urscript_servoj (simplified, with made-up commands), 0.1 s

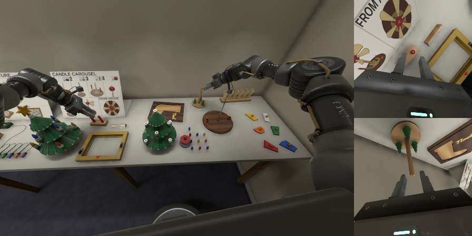R joints 98 37 -119 59 -24 27 -92, 776 -312 168, 51 50 -70, -70 71 0, 35. L joints 97 33 -130 41 -48 50 -135, 693 412 108, 14 -40 -91, -94 -33 -1, 34. Torso joints 732. Base. Camera 129 -12 607, 67 -10 -74, -15 -99 0
right: servoj([1.7030, 0.6413, -2.0766, 1.0291, -0.4138, 0.4726, -1.6021])
right: rq_move(173)
left: servoj([1.6911, 0.5677, -2.2702, 0.7233, -0.8358, 0.8738, -2.3476])
left: rq_move(177)
set_torso([0.732])
set_base([0.000, 0.000, 0.0000])

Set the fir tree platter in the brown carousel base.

right: servoj([1.6426, 0.5715, -2.0749, 0.9077, -0.3854, 0.5112, -1.6076])
left: servoj([1.6199, 0.5116, -2.2939, 0.6269, -0.7833, 0.9272, -2.3328])
